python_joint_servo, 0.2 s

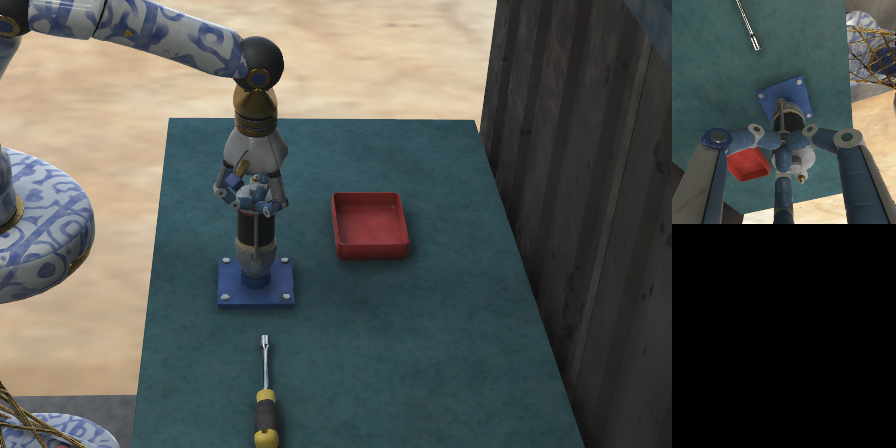R joints 32 34 57 96 -24 66 -126, 509 93 180, -5 10 -99, -91 41 8, 7, tips 0 -12 132, 9 5 132, -10 5 133. Torso joints 524. Base. Camera 1089 -1169 1113, -28 77 -57, 93 36 4
arm.servo_j([0.560, 0.600, 0.989, 1.681, -0.419, 1.147, -2.191])
arm.gripper.move(0.007)
arm.move_thumb(0.000, -0.012, 0.132)
arm.move_index(0.009, 0.005, 0.132)
arm.move_middle(-0.010, 0.005, 0.133)
torso.move(0.524)
base.move(0.000, 0.000, 0.000)

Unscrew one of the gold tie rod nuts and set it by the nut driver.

arm.servo_j([0.483, 0.542, 0.861, 1.683, -0.328, 1.120, -1.752])
arm.gripper.move(0.012)
arm.move_thumb(0.000, -0.015, 0.132)
arm.move_index(0.012, 0.007, 0.132)
arm.move_middle(-0.012, 0.006, 0.133)
